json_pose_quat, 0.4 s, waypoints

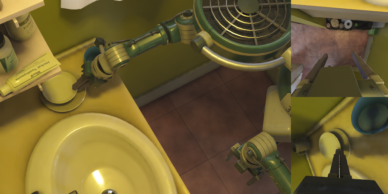R 456 -514 868, 44 -32 -84, -68 49 -54, 2. L 241 -7 878, 0 0 -100, 0 -100 0, 80. Camera 718 41 2167, -29 -28 -92, -78 63 5
{"right": {"position": [0.456, -0.514, 0.868], "rotation": [0.129, -0.436, 0.854, -0.253], "gripper": 0.002}, "left": {"position": [0.241, -0.007, 0.878], "rotation": [0.000, 1.000, 0.000, 0.000], "gripper": 0.080}}

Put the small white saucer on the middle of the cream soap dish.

{"right": {"position": [0.455, -0.512, 0.851], "gripper": 0.017}, "left": {"position": [0.241, -0.007, 0.877]}}
